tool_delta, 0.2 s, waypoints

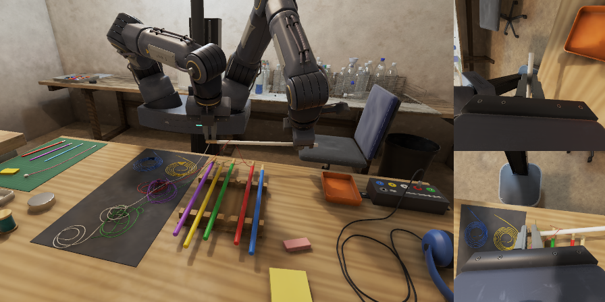R -42 270 655, 1 92 40, 100 1 -3, 8. L 211 285 638, 19 79 58, -2 60 -80, 9. Camera 368, 1 44 90, 100 -2 0

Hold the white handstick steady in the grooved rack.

R492500489500487500501 L500500500500500500497
